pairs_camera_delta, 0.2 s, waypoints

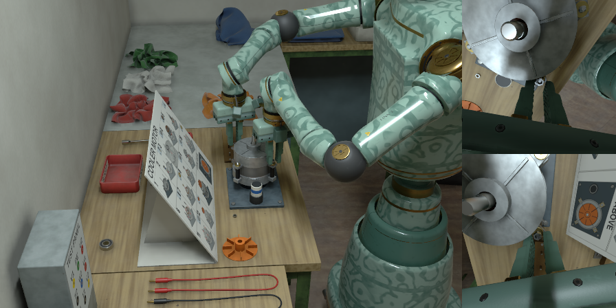R 10 -41 1620, 2 85 53, -95 18 -26, 14. L 117 12 1532, 0 84 54, 95 -17 26, 14. Base. Camera 946, -1 -85 -53

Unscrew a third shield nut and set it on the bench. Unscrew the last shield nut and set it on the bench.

R: position x=+0 y=+1 z=+0 rotation rx=-0.1 ry=+0.0 rz=+0.0 | L: position x=+0 y=+0 z=+0 rotation rx=+0.0 ry=-0.2 rz=-0.1 | base forward=+0 left=+0 turn_left=+0.0
